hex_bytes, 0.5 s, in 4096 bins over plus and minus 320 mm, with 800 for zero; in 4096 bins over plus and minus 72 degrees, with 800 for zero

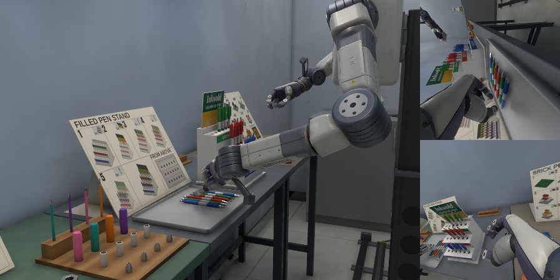R 266 149 1664, -39 57 -73, -85 8 51, 30, tips 15 24 124, 24 69 126, 7 69 125, -10 40 66, -22 39 60. L -31 354 1162, -73 57 38, -46 0 -89, 7, tips 15 -31 124, 16 -63 125, 6 -44 74, -10 -40 66, -22 -39 60. Base. Camera 1221, 0 17 99, 100 1 0

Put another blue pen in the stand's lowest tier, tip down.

800800800800800800AD680080080080080080080080080080080080080080080088B80E8607EA7FE7F2EAC800800800800800800800800800800800800800800800800800800
